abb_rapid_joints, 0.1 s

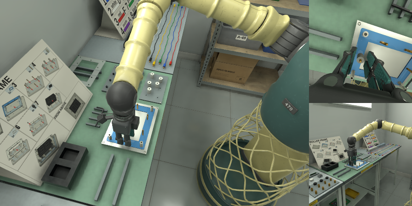R joints 108 36 63 98 103 73 -90, 776 -135 905, 0 0 -100, -54 -84 0, 31. Torso joints 606. Base. Camera 843 234 1568, -26 -57 -77, -94 34 6
MoveAbsJ [108.0,35.8,63.1,97.9,102.9,72.6,-90.5], vmax, fine, tool0;
g_MoveTo 31.1;
Set_torso [605.6];
Set_base [0.0,0.0,0.0];

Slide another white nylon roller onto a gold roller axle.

MoveAbsJ [108.8,36.0,63.3,98.1,103.5,73.3,-90.6], vmax, fine, tool0;
Set_base [0.3,0.0,0.0];
